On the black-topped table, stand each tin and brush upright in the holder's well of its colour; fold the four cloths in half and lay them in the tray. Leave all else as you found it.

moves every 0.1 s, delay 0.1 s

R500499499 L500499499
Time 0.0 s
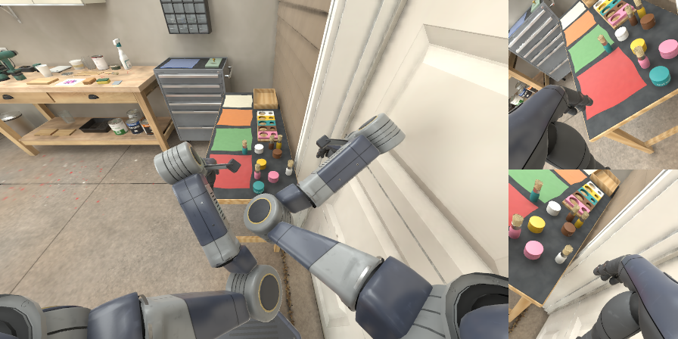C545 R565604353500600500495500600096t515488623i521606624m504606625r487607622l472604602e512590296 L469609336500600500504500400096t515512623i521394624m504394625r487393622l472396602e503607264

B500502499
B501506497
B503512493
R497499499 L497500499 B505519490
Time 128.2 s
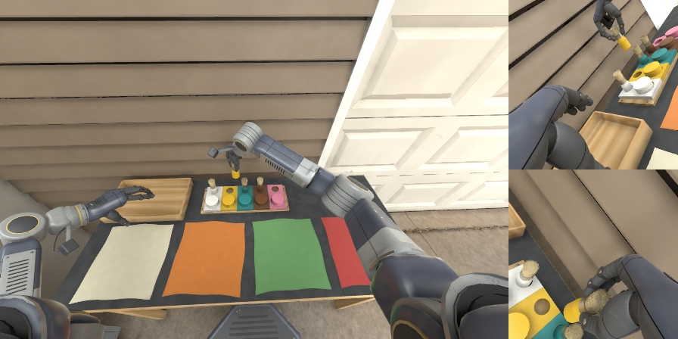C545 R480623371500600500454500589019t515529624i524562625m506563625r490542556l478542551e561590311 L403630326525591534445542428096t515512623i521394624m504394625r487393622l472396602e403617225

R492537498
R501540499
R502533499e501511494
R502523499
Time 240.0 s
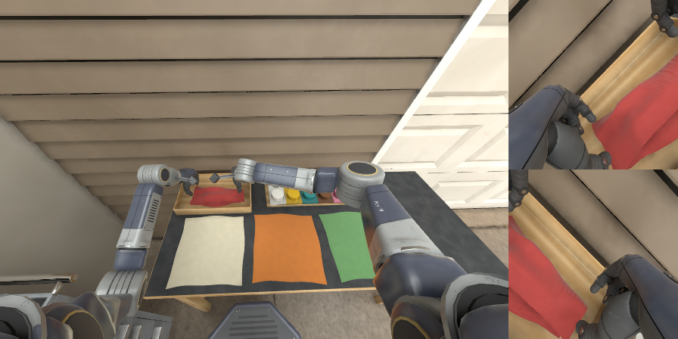C545 R485646365498600500474499597027t515517624i515576626m506543574r490540566l479539559e567580314 L437647362502600501481501402029t515483624i515423626m506457575r490460566l478461560e424625265

hold
hold
R501499498 L501500499500501500500
R504496496 L502499498500504501500t500504500i500496500
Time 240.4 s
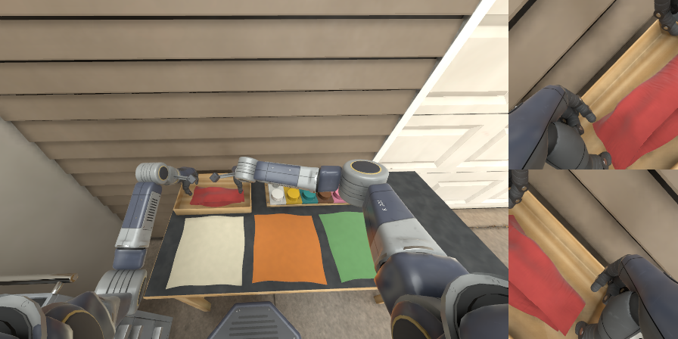C545 R486645364499600499474500597029t515517625i515577625m506544574r490540566l479539559e568579314 L437645361502600500481500402029t515484624i515423626m506457575r490460566l479461560e424625265

R507493494 L503499497500507501500
R509490492500501501500 L504500497500509500500t500503500
R511487491 L504500497500512500500
R514484490500501500500e513490499 L505500496500515500500
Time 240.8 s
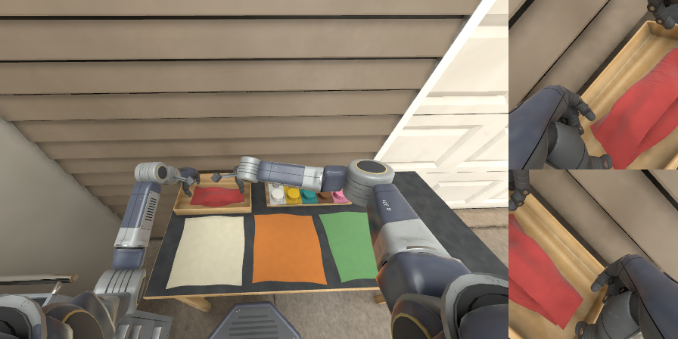C545 R489642361498600499474500597029t515517625i515577625m506544574r490540566l478539559e572578313 L438645361501600500472500404034t515487624i515420626m506457575r490460566l479461560e423624266

R516482488500502500500 L506500496501516500500
R519481485 L506501496501516500500
R520480484500502500500 L506501496500517501500
R522480484 L507501495500517501500
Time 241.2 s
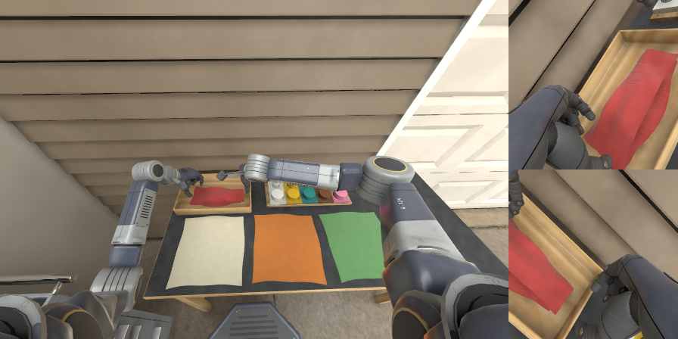C545 R496635357498600500477500597029t515517625i515577625m506544574r490540566l478539559e580574312 L440646360501600500451501413034t515487624i515419625m506457575r490460566l479461560e421623266

R523482483499501499500e521488493 L508501496500517500500
R524485482499502499500 L509502496500517500500
R525488481500502499500 L509503496500517500500
R526491481500502500500 L510503495500517500500
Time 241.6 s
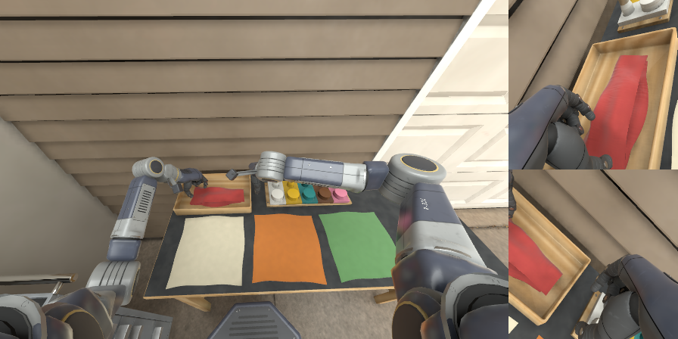C545 R505627350499600500479500598029t515517625i515577625m506544574r490540566l479539559e589570309 L443647358500600500430500429034t515487624i515419625m506457575r490460566l479461560e419620269

R527492481500502500500 L511503495500517500500e495492508
R527493481 L512504496500517500500
R526493481500502499500e523492484 L511505496500516500500
R526493481 L513505496500516500500
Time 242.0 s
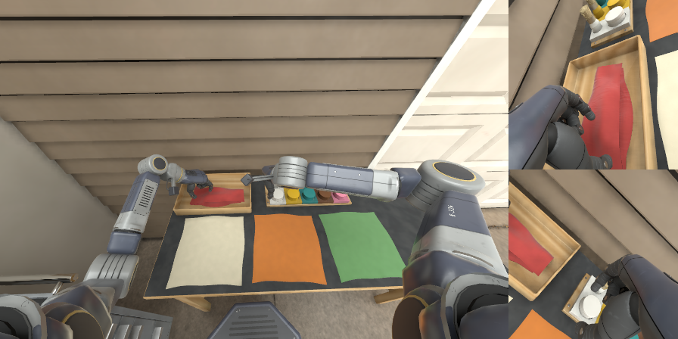C545 R517623342499600500482500598029t515517625i515577625m506544574r490540566l479539559e601569302 L448649357500600500414500450034t515487624i515419625m506457575r490460566l479461560e418618273

R526493481499502499500 L513506495500517500500
R526493481 L513506495500517500500
R525493482500501499500 L513506496500517500500
R523493484500502499500e519494479 L511505496500517500500
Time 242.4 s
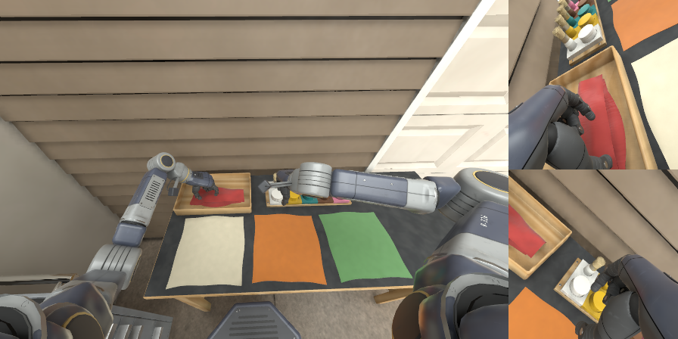C545 R528621334500600500485500599029t515517625i515577625m506544574r490540566l479539559e611567293 L453652355500600500404500473034t515487624i515419625m506457575r490460566l479461560e419615277

R520494486e517492480 L509506497500515500500
R516495488 L507512497500510500500
R513496490500501500500 L507517497500505500500
R510497492 L504517498500502500500
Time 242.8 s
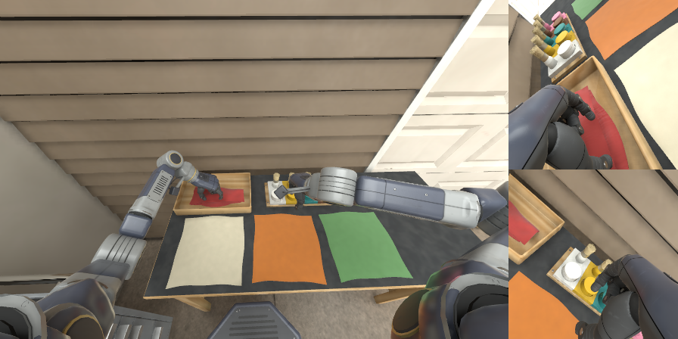C545 R537618328500600500486500599029t515517625i515577625m506544574r490540566l479539559e618564284 L458655354499600500400499494034t515487624i515419625m506457575r490460566l479461560e420613282

R507498493 L501514499
L499508499
hold
hold
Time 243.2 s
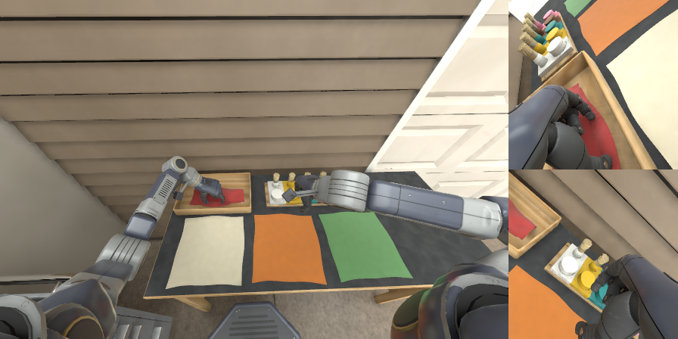C545 R540617326500600500487500599029t515517625i515577625m506544574r490540566l479539559e621564279 L459661354499600500400499496034t515487624i515419625m506457575r490460566l479461560e422614282

R500499499
hold
hold
R500500499 L499499499
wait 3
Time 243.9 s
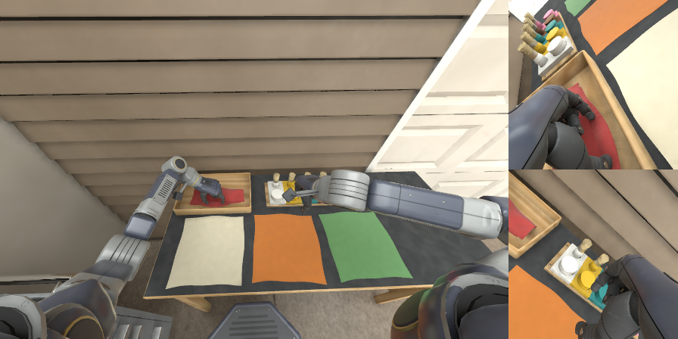C545 R541617326500600500487500599029t515517625i515577625m506544574r490540566l479539559e621564279 L458661354499600500400499496034t515487624i515419625m506457575r490460566l479461560e422614282

L500500499
hold
L500501499
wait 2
L500500498
L500501498
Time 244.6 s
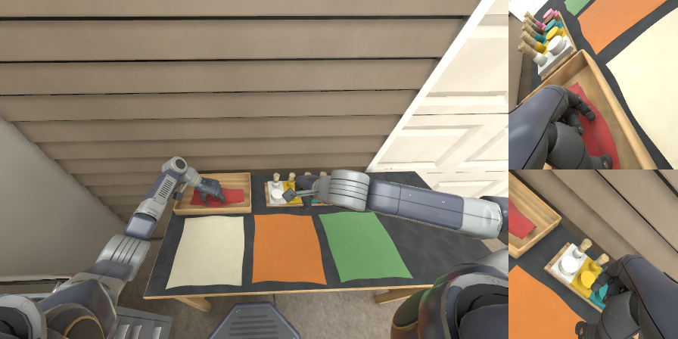C545 R541617326500600500487500599029t515517625i515577625m506544574r490540566l479539559e621564279 L458662354499600500400499496034t515487624i515419625m506457575r490460566l479461560e422614282

hold
hold
hold
Lt500494500i500505500
hold
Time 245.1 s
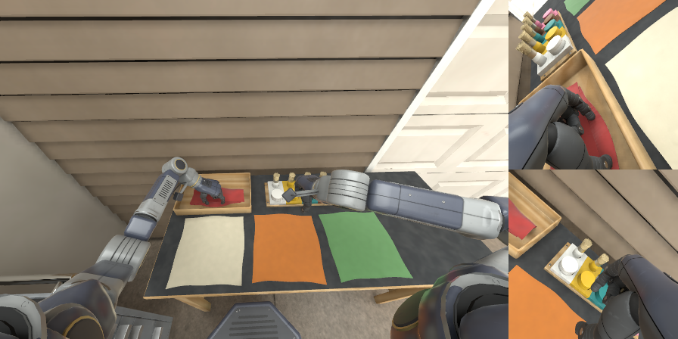C545 R541617326500600500487500599029t515517625i515577625m506544574r490540566l479539559e621564279 L458662354499600500400499496034t515487624i515419625m506457575r490460566l479461560e422614281

Li500505500
Lt500496500i500505500
Lt500496500i500505500
Lt500496500i500505500
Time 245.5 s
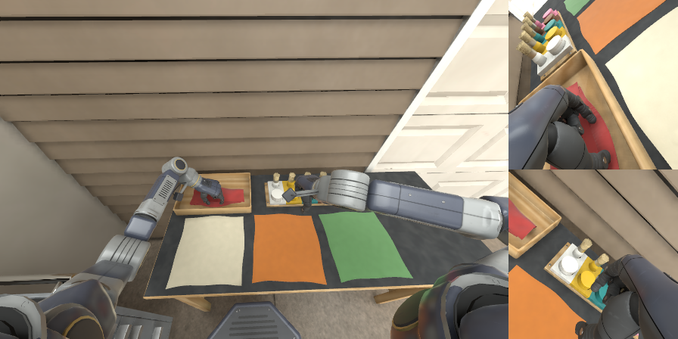C545 R541617326500600500487500599029t515517625i515577625m506544574r490540566l479539559e621564279 L458662354499600500400499496024t515480625i515426626m506457575r490460566l479461560e422614281

Lt500496500i500505500
Lt500496500i500506500
Lt500495500i500506500
Lt500495500i500506500
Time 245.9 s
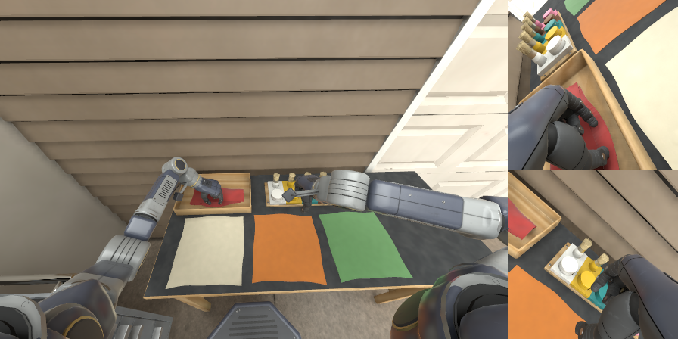C545 R541617326500600500487500599029t515517625i515577625m506544574r490540566l479539559e621564279 L458662354499600500400499496016t515476625i515432626m506457575r490460566l479461560e422614281

Lt500495500i500506500
L500500499t500495500i500506500
Lt500495500i501506500
L500501499t500495500i501506500
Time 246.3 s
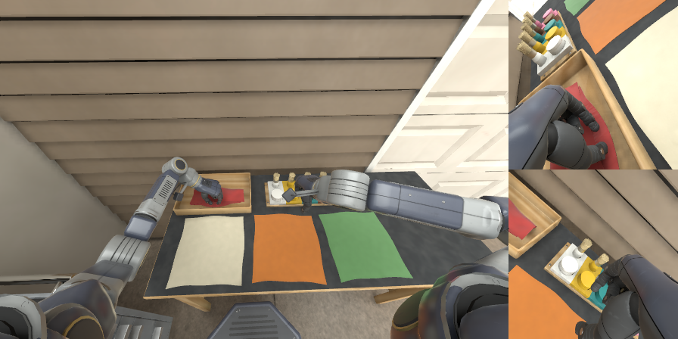C545 R541617326500600500487500599029t515517625i515577625m506544574r490540566l479539559e621564279 L459662354499600500400499496007t515470625i516440626m506457575r490460566l479461560e422614281

Lt500495500i501506500
L499501499t500495500i501506500
Lt500495500i501507499
Lt500494499i501507498
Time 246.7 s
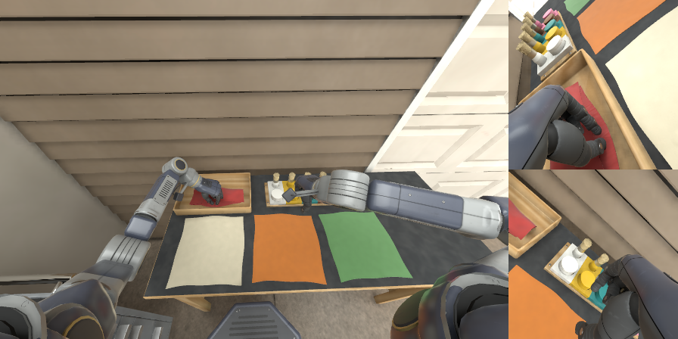C545 R541617326500600500487500599029t515517625i515577625m506544574r490540566l479539559e621564280 L458663354500600500400500496000t515464625i517445626m506457575r490460566l479461560e422614282

Lt500494500i501507498
L500501499t499494500
Lt499494500i500503499
Lt500492499
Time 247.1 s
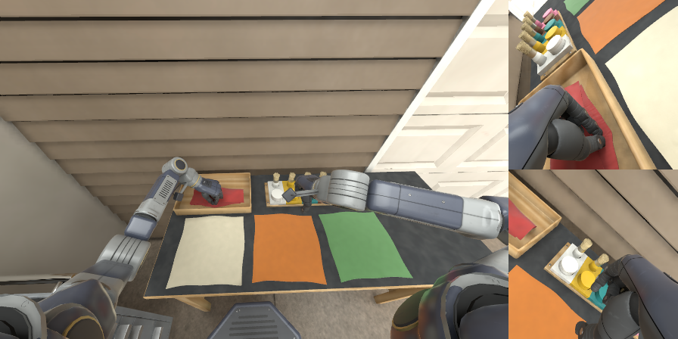C545 R541617326500600500487500599029t515517625i515577625m506544574r490540566l479539559e621564280 L458663354499600500400499496000t515461626i517449625m506457575r490460566l479461560e422614282

Lt500494498i500503499
Lt501490496i501508497m500500498r500500498l500500498
Lt501486494i502513495m500500497r500500497l501500497
Lm500500497
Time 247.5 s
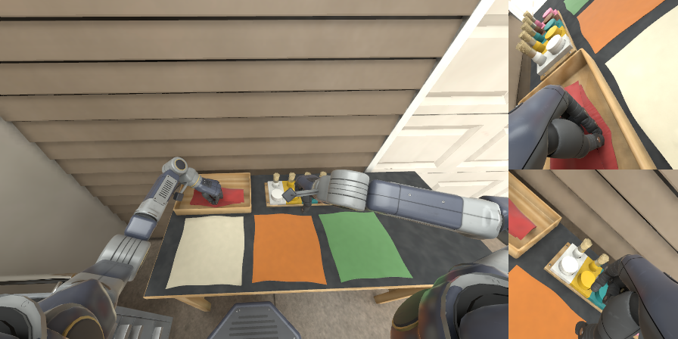C545 R541617326500600500487500599029t515517625i515577625m506544574r490540566l479539559e621564280 L458663354499600500400499496000t515459625i517449625m506456574r490460565l478461559e422614282

Lm500500497r500500497l501499497
Lm500500497r500500497
Lm500500497r500500497l500500498
L500502499m500500497r500500497l500500498
Lm500500497l500500498
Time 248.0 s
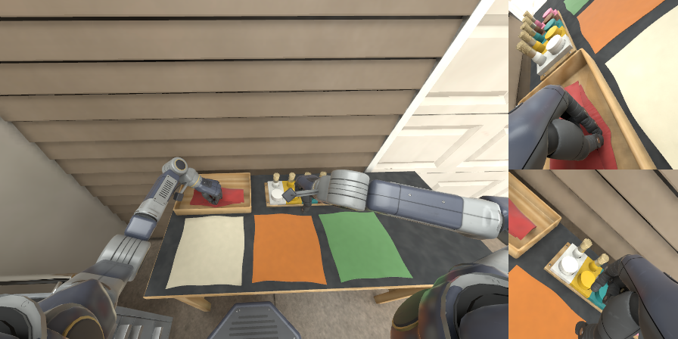C545 R541617326500600500487500599029t515517625i515577625m506544574r490540566l479539559e621564280 L458663354499600500400499496000t514459625i517449625m506456569r490460561l479460555e422614282

Lm500500497r500499497l500499498
Lm500500497l500499498
Lm500500497r500499498l500499498
Lm500499498r500499498
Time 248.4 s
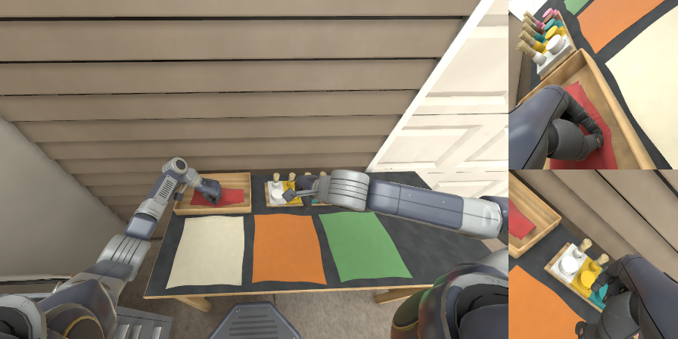C545 R541617326500600500487500599029t515517625i515577625m506544574r490540566l479539559e621564280 L458663354499600500400499496000t514459625i517449625m506456565r490459558l478459552e422614282

Lm500499498l500499499
L500501499r499499499
Lr499499499
Lr499498499
hold
Lr500499500
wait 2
L500497499t502491497i502508497m500500501r500500501
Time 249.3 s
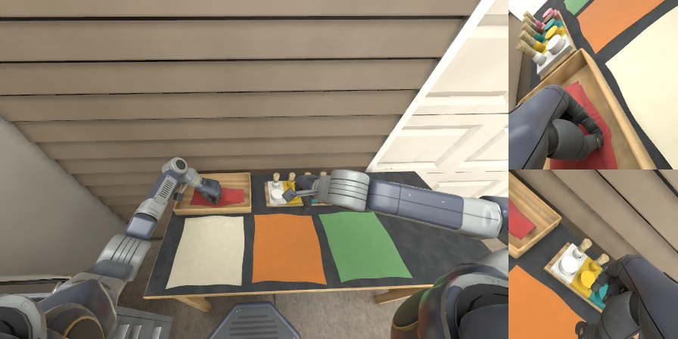C545 R541617326500600500487500599029t515517625i515577625m506544574r490540566l479539559e621564280 L458663354499600500400499496000t514458625i517449625m506455563r490457556l478458551e422614282

L500494499t501508500i499492501m500501505r500500503l500501501
L500493500t501523501i498474501m500502508r500504506l501501504
L500494500t501529500i498470500m500500506r500503508l501502505
L500496499t500525499m500500504
